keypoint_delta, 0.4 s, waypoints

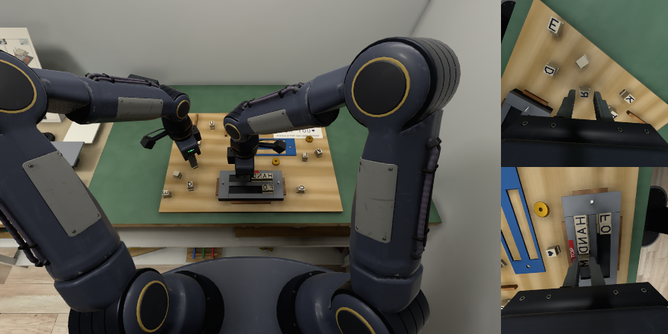R -14 620 369, 0 100 0, 1 0 -100, 17. L -182 620 424, 0 100 0, -52 0 86, 33. Base. Head 0 58. Camera 1496, 0 84 54, 100 0 0

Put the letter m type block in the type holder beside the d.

R502501499501500483501500516 L501507500
